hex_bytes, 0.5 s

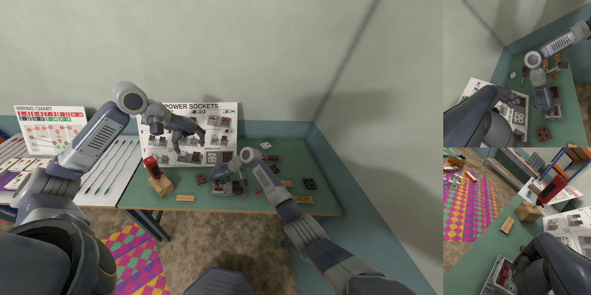R -15 631 385, -9 100 0, -100 -9 4, 0, tips 22 46 81, 17 50 125, 6 44 75, -10 40 67, -22 39 62. L -114 370 383, 0 100 0, -86 0 -51, 71, tips 15 -4 124, 24 -90 125, 6 -89 125, -10 -40 66, -21 -39 60. Base. Camera 694, 0 70 71, 100 0 0

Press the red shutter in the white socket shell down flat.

7FF7DB83488579EF7AFFF8008008008008008007FF8037F48008008007F38008048058017FE800800800449800800800800800800800800800800800800800800800800800800
